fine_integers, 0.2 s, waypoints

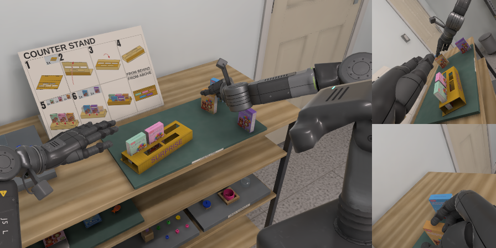R 744 -74 114, 74 41 -53, 48 -88 -1, 17, tips 15 25 124, 15 70 125, 6 43 74, -10 40 66, -21 39 60. L 496 357 149, 23 -43 -87, -41 77 -48, 30, tips 55 -104 75, 27 -143 97, 4 -153 102, -17 -142 101, -39 -121 88. Base. Camera -110 377 697, 73 -32 -60, -40 -92 0
74358,-7395,11364,-24701,-6287,-13701,1685,1490,2460,12444,1487,6958,12515,649,4334,7413,-979,4015,6592,-2147,3923,5966,49623,35732,14855,-7123,28389,-7334,2985,5530,-10356,7469,2712,-14338,9707,442,-15343,10199,-1710,-14194,10135,-3928,-12083,8798,0,0,0

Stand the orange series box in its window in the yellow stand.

75254,-9296,11154,-25314,-5169,-14038,1664,1458,2489,12445,1464,6954,12514,640,4354,7375,-979,4013,6586,-2126,3925,5971,49608,35713,14865,-7122,28389,-7336,2970,5532,-10353,7470,2704,-14337,9711,441,-15346,10194,-1735,-14502,9726,-3982,-12283,8521,2,8,3
